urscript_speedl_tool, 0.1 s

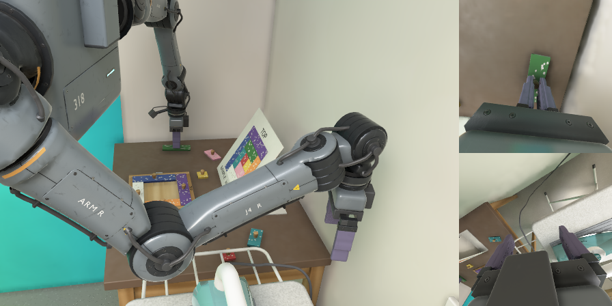R 231 508 603, 0 100 0, -10 0 -100, 94. L -161 758 1394, 0 100 0, -10 0 100, 12. Base. Camera 782, 3 49 87, 100 -6 0

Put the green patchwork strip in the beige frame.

speedl(in_tool([0.000, 0.000, 0.000, 0.00, 0.00, 0.00]), a=5) # right
rq_move(0) # right
speedl(in_tool([0.004, -0.076, -0.121, 0.00, 0.00, 0.48]), a=5) # left
rq_move(254) # left
set_base([0.000, 0.000, 0.00])
